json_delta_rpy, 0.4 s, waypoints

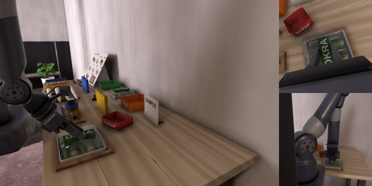R 328 -143 52, 65 0 -76, 0 -100 0, 35. Base. Camera 264 -682 329, 46 85 -27, 88 -48 -2

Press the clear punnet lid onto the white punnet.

{"arm": {"position": {"x": 0.0, "y": 0.0, "z": -12.0}, "rotation": {"roll": -0.4, "pitch": -0.1, "yaw": 0.5}, "grip": 0.29}, "base": {"forward": 0.1, "left": -0.1, "turn_left": 0.0}}
